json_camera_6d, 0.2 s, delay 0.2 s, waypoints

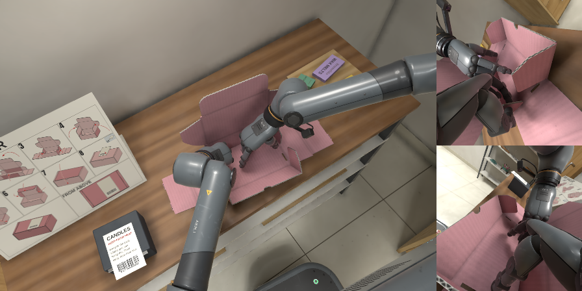R 111 24 919, 10 46 88, -91 40 -10, 68, tips 17 -13 122, 28 100 125, 6 44 75, -13 40 67. L -18 49 916, -29 11 95, -86 41 -31, 0, tips 17 -34 107, 24 -50 108, 6 -45 62, -14 -42 56. Base. Camera 858, -7 -47 -88
{"right": {"position": [0.111, 0.024, 0.919], "rotation": [0.396, 0.797, -0.456, -0.913, 0.395, -0.101], "gripper": 0.068, "thumb": [0.017, -0.013, 0.122], "index": [0.028, 0.100, 0.125], "middle": [0.006, 0.044, 0.075], "ring": [-0.013, 0.040, 0.067]}, "left": {"position": [-0.018, 0.049, 0.916], "rotation": [0.422, 0.906, 0.020, -0.859, 0.407, -0.310], "gripper": 0.000, "thumb": [0.017, -0.034, 0.107], "index": [0.024, -0.050, 0.108], "middle": [0.006, -0.045, 0.062], "ring": [-0.014, -0.042, 0.056]}, "base": [0.000, 0.000, 0.000]}

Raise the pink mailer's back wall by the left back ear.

{"right": {"position": [0.111, 0.023, 0.921], "rotation": [0.399, 0.794, -0.459, -0.911, 0.399, -0.103], "gripper": 0.071, "thumb": [0.017, -0.013, 0.122], "index": [0.029, 0.104, 0.124], "middle": [0.006, 0.043, 0.074], "ring": [-0.013, 0.040, 0.067]}, "left": {"position": [-0.019, 0.052, 0.921], "rotation": [0.423, 0.906, 0.006, -0.861, 0.404, -0.309], "gripper": 0.000, "thumb": [0.018, -0.041, 0.104], "index": [0.023, -0.043, 0.104], "middle": [0.006, -0.044, 0.064], "ring": [-0.013, -0.041, 0.058]}, "base": [0.000, 0.000, -0.001]}
